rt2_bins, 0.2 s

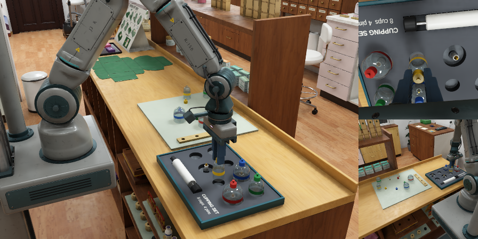R 449 -216 106, 0 0 -100, 0 100 0, 17. Base. Camera 34 -975 649, 33 84 -44, 93 -37 -2

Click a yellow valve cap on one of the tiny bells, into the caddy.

0 128 127 126 128 128 128 255 128 128 128
